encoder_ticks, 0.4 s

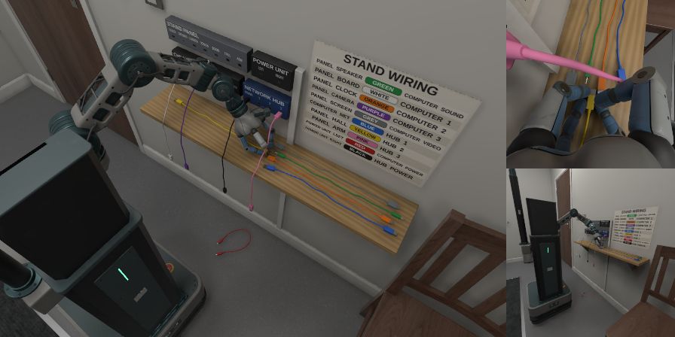R joints 84 27 46 84 32 24 171, -272 -599 797, -57 -13 -81, 41 82 -41, 17, tips 0 -14 157, 21 0 124, 0 22 158, -23 0 158. Torso joints 492. Base. Camera -701 50 1693, 36 -49 -80, -80 -60 0
3005,2357,2573,3007,2416,2320,3994,17,0,-14,157,21,0,124,0,22,158,-23,0,158,492,0,0,2048

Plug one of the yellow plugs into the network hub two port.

3005,2358,2576,3011,2415,2315,3996,0,0,-14,157,21,0,125,-1,14,152,-14,1,153,492,0,0,2048
